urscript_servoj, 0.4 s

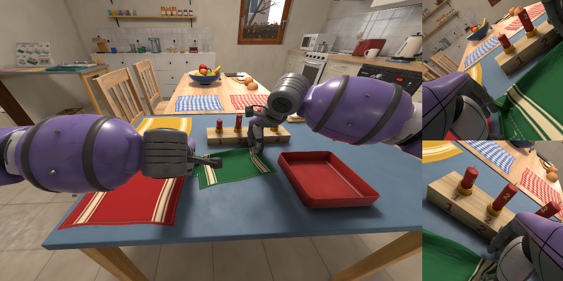R joints 130 46 -85 98 -114 77 -126, 629 -174 32, -10 0 -99, 99 0 -10, 34, tips 15 21 124, 21 72 126, 4 70 125, -13 72 122. L joints 130 34 -94 124 39 -88 92, 557 43 20, 21 0 -98, -98 -1 -21, 35, tips 15 -22 124, 21 -72 125, 4 -72 125, -12 -72 122. Torso joints 201. Base. Camera 235 -4 337, 82 -4 -57, -5 -100 0
servoj([2.2627, 0.8031, -1.4778, 1.7158, -1.9920, 1.3362, -2.1983]) # right
rq_move(164) # right
set_thumb([0.015, 0.021, 0.124]) # right
set_index([0.021, 0.072, 0.126]) # right
set_middle([0.004, 0.070, 0.125]) # right
set_ring([-0.013, 0.072, 0.122]) # right
servoj([2.2656, 0.6018, -1.6361, 2.1636, 0.6826, -1.5320, 1.6117]) # left
rq_move(162) # left
set_thumb([0.015, -0.022, 0.124]) # left
set_index([0.021, -0.072, 0.125]) # left
set_middle([0.004, -0.072, 0.125]) # left
set_ring([-0.012, -0.072, 0.122]) # left
set_torso([0.201])
set_base([0.000, 0.000, 0.0000])

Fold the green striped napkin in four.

servoj([2.2720, 0.7796, -1.4664, 1.8173, -2.0630, 1.3233, -2.1405]) # right
rq_move(160) # right
set_index([0.021, 0.073, 0.126]) # right
set_middle([0.004, 0.072, 0.126]) # right
set_ring([-0.013, 0.073, 0.121]) # right
servoj([2.2628, 0.6003, -1.6398, 2.1634, 0.6786, -1.5316, 1.6129]) # left
rq_move(150) # left
set_thumb([0.014, -0.017, 0.125]) # left
set_ring([-0.012, -0.072, 0.121]) # left
